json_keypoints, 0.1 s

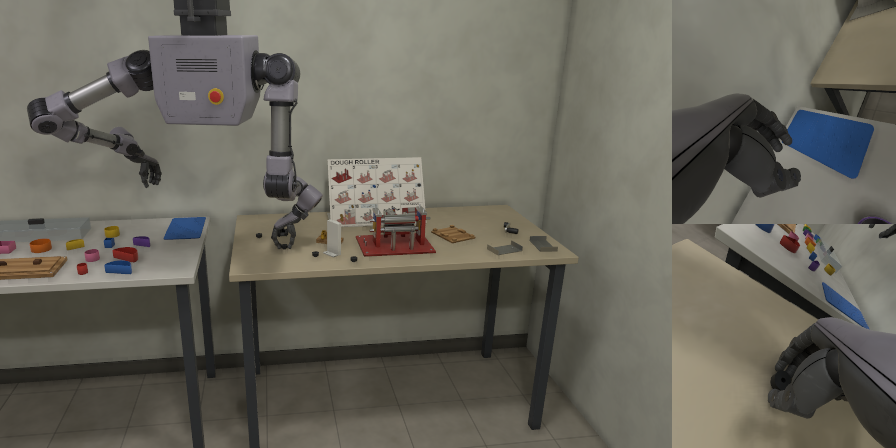R 265 -160 16, 0 0 -100, -1 100 0, 23, tips 15 27 124, 22 66 125, 5 66 125, -11 40 66, -27 38 59. L 318 385 231, 1 0 -100, -94 34 -1, 31, tips 15 -24 124, 23 -70 125, 5 -70 125, -13 -70 121, -33 -71 109. Base. Camera -1683 -619 822, 93 12 -34, 13 -99 0
{"right": {"points": [264.8, -160.3, 135.9, 264.8, -181.7, 15.9, 264.5, -138.3, 16.0], "thumb": [15.4, 27.3, 124.3], "index": [22.1, 65.5, 125.4], "middle": [5.0, 65.8, 125.3], "ring": [-11.3, 40.2, 65.9], "little": [-27.1, 37.8, 59.5]}, "left": {"points": [317.2, 384.5, 351.1, 294.1, 393.3, 231.0, 342.0, 376.2, 231.2], "thumb": [14.7, -24.0, 124.2], "index": [22.5, -69.9, 125.4], "middle": [5.0, -69.9, 125.2], "ring": [-12.9, -70.2, 121.4], "little": [-33.1, -71.1, 109.4]}, "base": [0.0, 0.0, 0.000]}

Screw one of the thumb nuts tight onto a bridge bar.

{"right": {"points": [264.8, -160.3, 135.9, 264.8, -173.3, 15.9, 264.6, -146.9, 16.0], "thumb": [15.4, 31.2, 124.3], "index": [22.1, 61.5, 125.4], "middle": [5.0, 61.7, 125.3], "ring": [-11.4, 39.6, 65.8], "little": [-27.1, 37.7, 59.6]}, "left": {"points": [317.2, 384.5, 351.2, 294.0, 393.5, 231.0, 342.0, 376.3, 231.3], "thumb": [14.6, -24.1, 124.2], "index": [22.2, -69.9, 125.4], "middle": [5.0, -69.4, 125.2], "ring": [-12.4, -70.3, 121.4], "little": [-32.9, -71.3, 109.4]}, "base": [-0.1, 0.1, 0.000]}
